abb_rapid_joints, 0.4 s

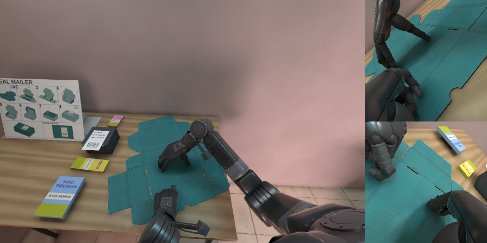R joints 24 20 -18 95 61 -91 -59, 422 -127 15, 2 3 -100, 8 100 3, 96, tips 15 -12 123, 21 106 124, 4 106 125, -13 107 122, -28 104 102. L joints 5 7 -62 120 -21 -84 40, 274 -67 -1, 9 -3 -100, -94 34 -9, 31, tips 16 -15 107, 16 -79 107, 6 -44 75, -10 -40 66, -21 -39 59. Torso joints 335. Base. Camera 72 -30 612, 69 -25 -68, -34 -94 0
T_ROB_R: MoveAbsJ [24.1,19.7,-18.4,95.0,60.7,-91.2,-58.7], vmax, fine, tool0;
T_ROB_R: g_MoveTo 96.0;
T_ROB_R: Set_thumb [14.7,-11.9,123.1];
T_ROB_R: Set_index [21.1,105.7,124.2];
T_ROB_R: Set_middle [4.0,106.1,125.0];
T_ROB_R: Set_ring [-12.5,106.7,121.6];
T_ROB_R: Set_little [-28.2,104.4,102.2];
T_ROB_L: MoveAbsJ [5.1,6.7,-62.0,120.0,-21.0,-84.3,40.2], vmax, fine, tool0;
T_ROB_L: g_MoveTo 31.0;
T_ROB_L: Set_thumb [15.8,-15.2,107.1];
T_ROB_L: Set_index [15.9,-78.5,107.5];
T_ROB_L: Set_middle [6.2,-43.9,74.6];
T_ROB_L: Set_ring [-9.9,-40.2,66.4];
T_ROB_L: Set_little [-21.2,-38.7,59.1];
Set_torso [334.6];
Set_base [0.0,0.0,0.0];

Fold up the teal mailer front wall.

T_ROB_R: MoveAbsJ [24.3,19.5,-19.5,93.8,59.2,-91.2,-58.4], vmax, fine, tool0;
T_ROB_R: Set_thumb [15.1,-10.7,123.6];
T_ROB_R: Set_middle [1.5,109.7,125.5];
T_ROB_L: MoveAbsJ [6.0,6.6,-61.0,118.9,-19.9,-83.6,39.8], vmax, fine, tool0;
T_ROB_L: g_MoveTo 31.2;
T_ROB_L: Set_thumb [15.7,-15.1,107.0];
T_ROB_L: Set_index [15.4,-78.0,107.2];
T_ROB_L: Set_middle [6.2,-43.9,74.7];
T_ROB_L: Set_ring [-10.0,-40.1,66.8];
T_ROB_L: Set_little [-20.6,-38.7,59.7];
Set_base [0.0,0.2,0.0];
